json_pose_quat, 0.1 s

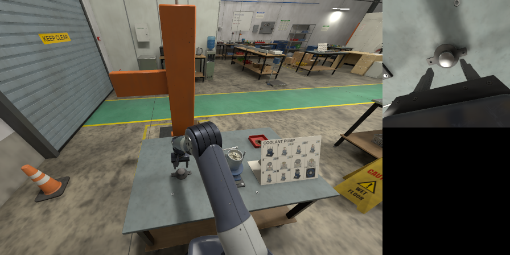R 535 268 854, 0 0 -100, -22 98 0, 68. Base. Camera 28 161 1580, 79 6 -61, 8 -100 0
{"arm": {"position": [0.535, 0.268, 0.854], "rotation": [0.001, -0.111, 0.994, 0.000], "gripper": 0.068}, "base": [0.000, 0.000, 0.000]}

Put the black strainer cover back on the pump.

{"arm": {"position": [0.535, 0.268, 0.849], "rotation": [0.002, -0.110, 0.994, 0.000]}}
